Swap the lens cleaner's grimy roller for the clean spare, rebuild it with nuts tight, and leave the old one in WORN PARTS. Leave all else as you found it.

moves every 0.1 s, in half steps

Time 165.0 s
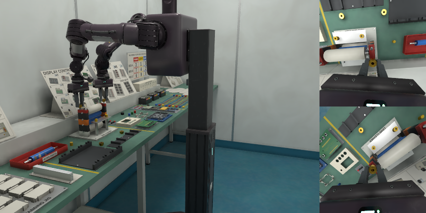C513 R416586666500600500416500446022e472471693 L390586628500600500447500415022e415488564

R503510499 L503508499
R503510499 L503508499
R503506499 L503506499
R501502498 L503502499
hold
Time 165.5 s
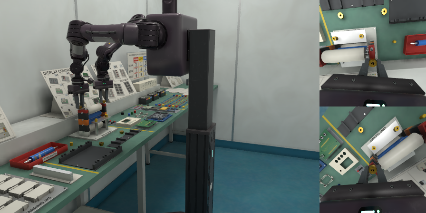C513 R416588666500600500416500446022e471472693 L390588628500600500447500415022e415489564

hold
R501502498500546500500 L503502499500548500500
R501502498500594500500 L503502499500594500500e505476515
R501502498500610500500 L501502498500610500500
R501502498500612500500 L501502498500612500500
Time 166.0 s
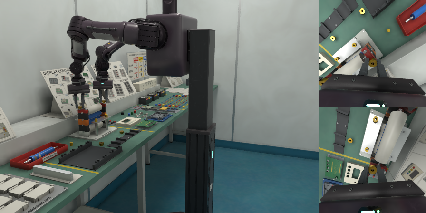C513 R416588666500600500400500508022e472477696 L390588628500600500406500465022e416485566

R501502498500612500500 L501502498500612500500
R501502498500612500500 L501502498500612500500
R500502500500612500500 L501502498500612500500e503496510
R500502500500614500500 L501502498500612500500e499506502
R500502500500614500500 L501502498500612500500e500506504
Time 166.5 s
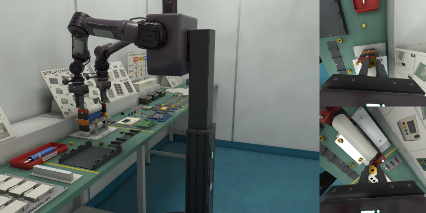C513 R416588666500600500458500591022e473485700 L390588628500600500424500565022e417481568

R502502501500612500500 L501502498500612500500e502504507
R502502501500612500500 L501502498500612500500e500506504
R502502501500614500500 L501502498500612500500e500506504
R503502499500614500500e498510499 L501502498500612500500e500506504
R503502499500612500500 L501502498500612500500e502502507
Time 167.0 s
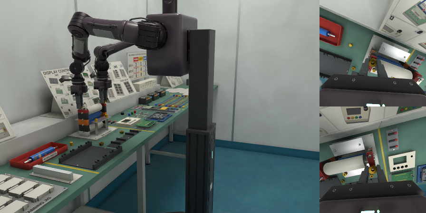C513 R416588666500600500559500581022e474491702 L390588628500600500519500598022e417481568

R503502499500612500500e497502497 L501502498500612500500e500504504
R503502499500612500500 L501502498500612500500e500512506
R503502499500612500500e497500497 L501502498500612500500e500506504
R503502499500612500500e497498497 L501502498500612500500e502504507
R503502499500612500500e497500497 L501502498500612500500e502504507
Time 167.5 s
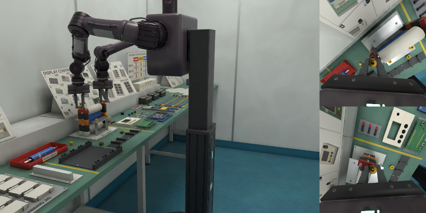C513 R416588666500600500600500499022e475491702 L390588628500600500591500541022e417481568

R503502499500612500500e499504497 L501502498500612500500e500504504
R503500499500612500500e497502497 L503502499500612500500e500506504
R503500499500612500500e497506497 L503502499500612500500e502504507
R503500499500612500500e497504497 L503502499500612500500e503500510
R503500499500612500500e496498494 L503500499500612500500e502502507
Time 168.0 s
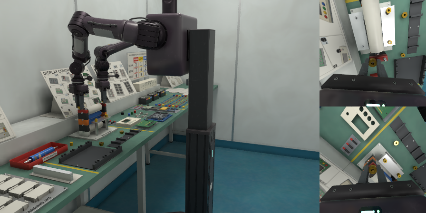C513 R416588666500600500539500408022e475491702 L390588628500600500574500433022e417480568

R501500498500612500500e494502493 L503500499500612500500e510480519
R501500498500604500510 L503502499500602500510
R501500498500564500500 L503500499500564500500
R503500499500522500500 L503500499500522500500
hold
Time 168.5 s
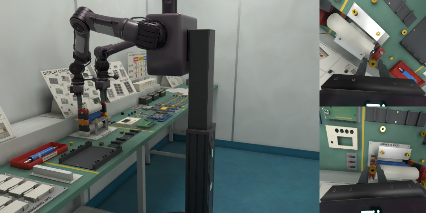C513 R416588666500600500479500402023e475493703 L391588628500600500522500403032e419476571

hold
hold
R503498499500492500500 L501498498500492500500
R501496498500452500500 L501498498500454500500
R501494498500410500500e490476488 L503496499500412500500
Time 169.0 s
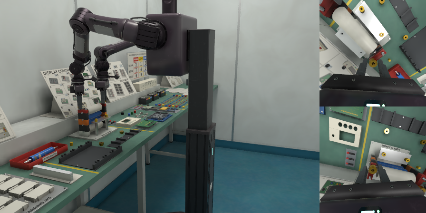C513 R416588666500600500504500400032e475492702 L390588629500600500545500411032e419477570

R501496498502392501500 L501498496500392500500
R501498498502390501500 L501498496500388500500
R501498496500390500500e487474482 L503498497500390500500
R503498499500390500500 L503498499500390500500
R502498501500390500500 L503500499500390500500
